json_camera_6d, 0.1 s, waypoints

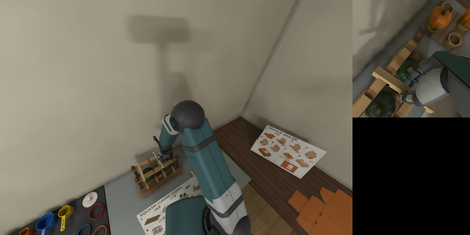R -117 288 826, -60 70 39, 64 11 76, 11, tips 15 32 125, 23 58 126, 6 58 126. Base. Camera 1033, 0 -73 -68
{"arm": {"position": [-0.117, 0.288, 0.826], "rotation": [-0.488, -0.706, 0.514, 0.637, 0.115, 0.762], "gripper": 0.011, "thumb": [0.015, 0.032, 0.125], "index": [0.023, 0.058, 0.126], "middle": [0.006, 0.058, 0.126]}, "base": [0.000, 0.000, 0.000]}

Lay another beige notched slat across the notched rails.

{"arm": {"position": [-0.161, 0.316, 0.826], "rotation": [-0.453, -0.701, 0.551, 0.655, 0.158, 0.739], "gripper": 0.000, "thumb": [0.018, 0.045, 0.122], "index": [0.022, 0.049, 0.123], "middle": [0.006, 0.054, 0.124]}, "base": [0.000, 0.000, -0.001]}
